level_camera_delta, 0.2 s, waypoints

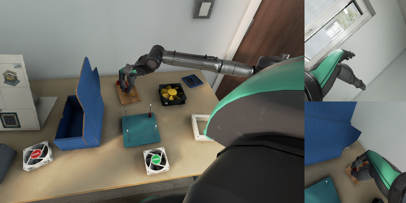R -96 451 468, -15 98 -12, -74 -4 67, 4, tips 14 36 124, 23 53 125, 6 58 125, -10 43 57, -22 42 51. L -579 -175 -57, -56 -15 81, 77 27 58, 96, tips 15 12 123, 21 -106 124, 4 -106 125, -13 -107 122, -28 -104 102. Base. Head -39 46. Camera 567, 3 75 66, 100 -4 0

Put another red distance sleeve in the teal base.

R502479418503461497496t500507498i499497499m500495498r500500501l501499501 L499500500500500501500 B500500500
